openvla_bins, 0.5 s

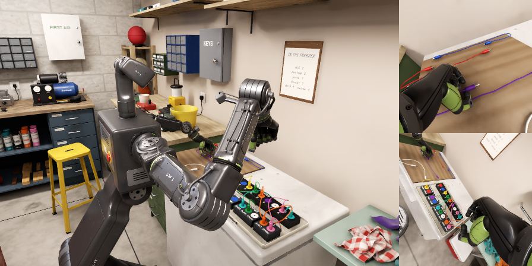R 174 51 788, -1 94 34, 50 -29 81, 12, tips 18 28 107, 17 66 108, 6 44 74, -10 40 66, -21 39 60. L 58 139 1576, 20 98 -4, -87 16 -47, 12, tips 18 -28 106, 18 -66 108, 7 -44 74, -10 -40 66, -22 -39 59. Base. Camera 686, 0 -94 -34

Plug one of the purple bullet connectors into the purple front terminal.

127 128 127 128 128 128 31 128 128 128 128 128 128 128 128 128 128 128 128 128 128 128 129 139 130 128 130 129 31 128 128 128 128 128 128 128 128 128 128 128 128 128 128 128 128 128 128
